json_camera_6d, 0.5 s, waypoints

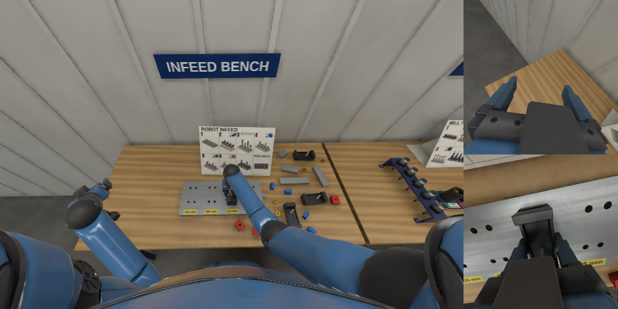R 0 214 935, 0 60 80, 100 -1 1, 56. L -517 137 632, -56 -9 82, 68 -61 40, 94. Base. Camera 911, 0 -61 -79
{"right": {"position": [0.000, 0.214, 0.935], "rotation": [-0.016, -0.797, 0.604, 1.000, -0.014, 0.009], "gripper": 0.056}, "left": {"position": [-0.517, 0.137, 0.632], "rotation": [-0.465, -0.787, -0.406, 0.683, -0.610, 0.401], "gripper": 0.094}, "base": [0.000, 0.000, 0.000]}

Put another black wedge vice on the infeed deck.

{"right": {"position": [0.000, 0.215, 0.934], "rotation": [-0.015, -0.797, 0.604, 1.000, -0.014, 0.006], "gripper": 0.067}, "left": {"position": [-0.517, 0.137, 0.633], "rotation": [-0.465, -0.787, -0.405, 0.683, -0.610, 0.401], "gripper": 0.094}, "base": [0.000, 0.000, 0.000]}
